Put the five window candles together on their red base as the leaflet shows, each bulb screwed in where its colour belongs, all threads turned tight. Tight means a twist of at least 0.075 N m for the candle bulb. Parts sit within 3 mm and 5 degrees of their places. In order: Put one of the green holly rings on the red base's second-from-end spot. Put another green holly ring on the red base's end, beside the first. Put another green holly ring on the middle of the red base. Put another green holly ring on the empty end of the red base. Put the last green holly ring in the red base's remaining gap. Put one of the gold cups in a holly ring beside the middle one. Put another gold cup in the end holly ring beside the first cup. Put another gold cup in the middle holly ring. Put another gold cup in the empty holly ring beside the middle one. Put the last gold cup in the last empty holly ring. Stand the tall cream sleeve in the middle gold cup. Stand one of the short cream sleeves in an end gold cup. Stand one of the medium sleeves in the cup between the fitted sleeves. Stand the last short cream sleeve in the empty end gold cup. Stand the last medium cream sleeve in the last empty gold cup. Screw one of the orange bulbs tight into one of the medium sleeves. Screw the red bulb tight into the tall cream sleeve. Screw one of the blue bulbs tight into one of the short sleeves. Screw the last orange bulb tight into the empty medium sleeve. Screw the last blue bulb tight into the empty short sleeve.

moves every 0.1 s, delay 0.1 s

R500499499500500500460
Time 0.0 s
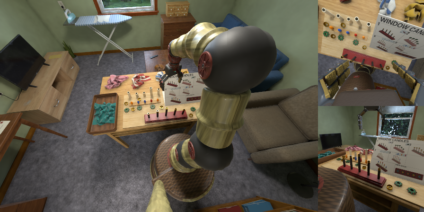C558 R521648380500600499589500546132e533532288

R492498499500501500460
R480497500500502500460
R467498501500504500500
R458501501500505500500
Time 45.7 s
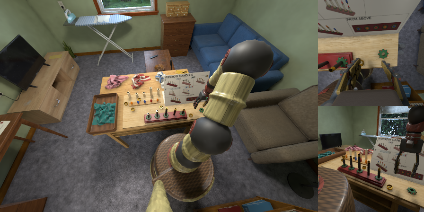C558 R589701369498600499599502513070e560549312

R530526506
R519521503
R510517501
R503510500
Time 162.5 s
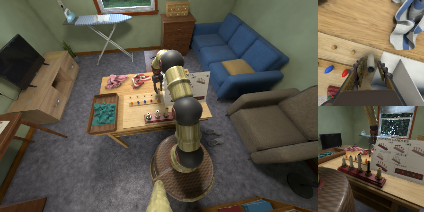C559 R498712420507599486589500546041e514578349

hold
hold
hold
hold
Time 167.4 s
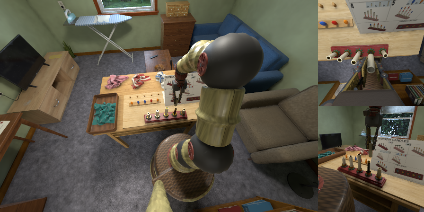C558 R534671363502599484599500513023e535536294

R502504485
R502506482
R502505486
R501506492
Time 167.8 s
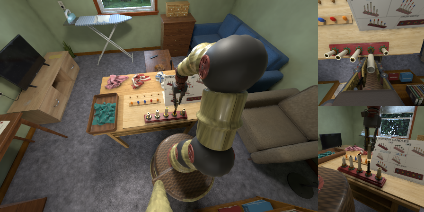C558 R534674359502599484599500513023e535536291

R501507498
R500508500
R500507500
R500504499
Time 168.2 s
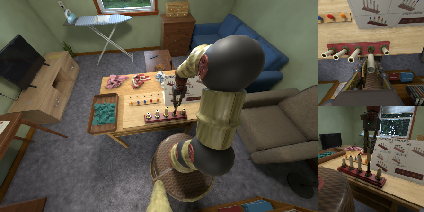C558 R534677358502599484599500513023e535537292

hold
hold
R501501499
R500500499
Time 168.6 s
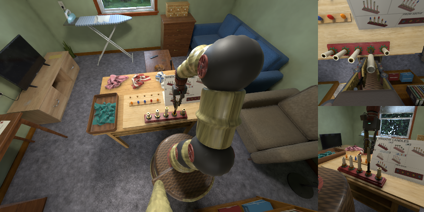C558 R534677358502599484599500513023e535537293

hold
hold
R500500498500500500500
R500500497
R501500497
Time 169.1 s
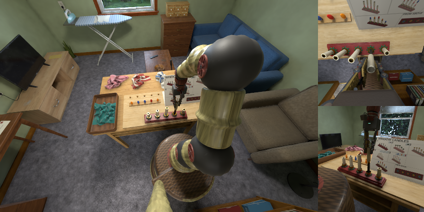C558 R534677358502599484599500513023e535537293

hold
R502500498
hold
R501498500
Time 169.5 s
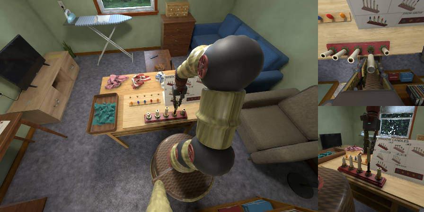C558 R535677358502599484599500513023e535537292

R500498500
R499498500
hold
R500500499
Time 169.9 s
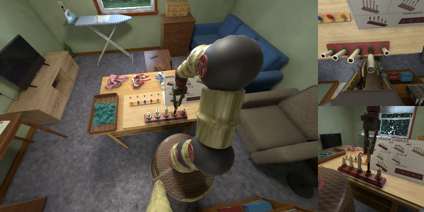C558 R535677358502599484599500513023e535537293

R500501498
R500501498
hold
hold
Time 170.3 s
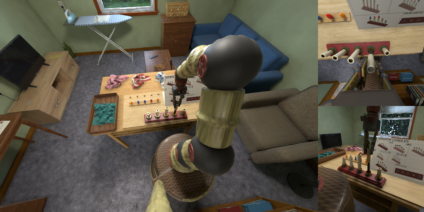C558 R534678358502599484599500513023e535537293

R501504499
R501509499
R500508499
hold
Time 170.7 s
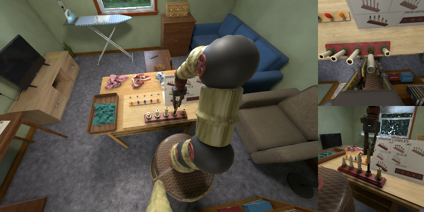C558 R534680358502599483599500513023e535538295

R500502499
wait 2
R500501499
R500500500
hold
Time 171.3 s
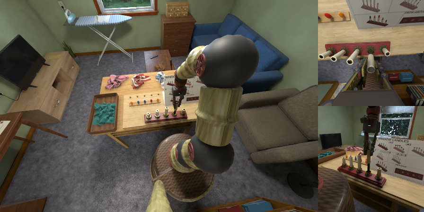C558 R534680358502599483599500513023e535538295

R499500499
R500498497
hold
R501498497
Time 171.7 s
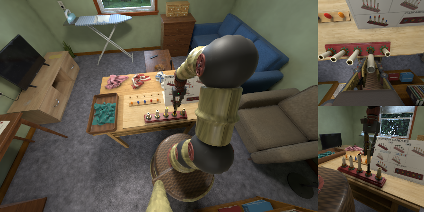C558 R534680358502599484599500513023e535538295

R501498498
hold
R501498499
R501499500
